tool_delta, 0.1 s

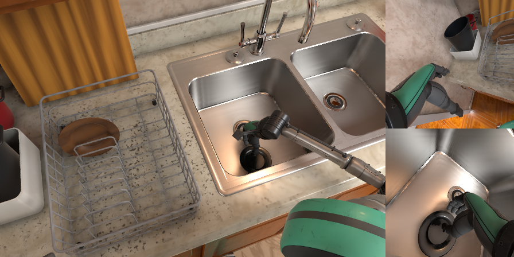R 194 887 465, 6 96 -26, -25 26 93, 38, tips 15 20 124, 21 73 125, 4 73 125, -13 73 122, -28 76 109. L -254 462 -13, 0 100 0, 90 0 -43, 96, tips 15 12 123, 21 -106 124, 4 -106 125, -13 -107 122, -28 -104 102. Camera 914, -1 85 52, 100 1 0

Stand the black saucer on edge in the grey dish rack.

R500501507500500500501t500500500i500500500m500500500r500500500l500500500 L500500500
